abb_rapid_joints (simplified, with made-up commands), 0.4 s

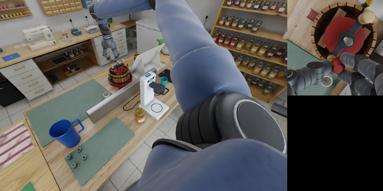R joints 112 41 -132 66 -72 24 -97, 923 -554 279, 1 -2 -100, -86 -51 1, 10, tips 0 -16 175, 15 17 177, -15 15 177. Torso joints 898. Base. Head -47 46. Camera 114 -68 805, 47 -50 -72, -73 -68 0
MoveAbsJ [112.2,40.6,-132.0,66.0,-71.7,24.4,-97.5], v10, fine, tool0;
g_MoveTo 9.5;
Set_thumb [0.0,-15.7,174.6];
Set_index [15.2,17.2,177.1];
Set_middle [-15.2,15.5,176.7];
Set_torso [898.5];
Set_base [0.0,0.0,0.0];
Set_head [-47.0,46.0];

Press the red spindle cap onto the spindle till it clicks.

MoveAbsJ [112.0,40.3,-132.5,65.0,-71.9,24.9,-98.8], v20, fine, tool0;
g_MoveTo 0.0;
Set_thumb [0.0,15.4,157.6];
Set_index [15.2,-10.7,164.1];
Set_middle [-15.2,-9.8,165.1];
Set_head [-46.9,46.0];
